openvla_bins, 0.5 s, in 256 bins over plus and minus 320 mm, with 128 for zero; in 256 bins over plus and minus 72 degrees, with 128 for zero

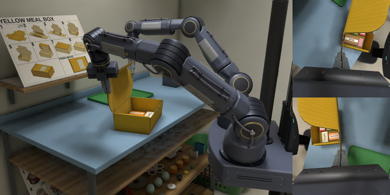R -75 -128 1453, -4 100 -8, -96 -2 28, 2. L -154 -29 1150, 10 78 62, 99 -3 -12, 2. Base. Camera 1346, 1 -95 -31

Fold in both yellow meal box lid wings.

140 130 121 132 174 148 0 143 128 129 128 76 119 0 128 128 128
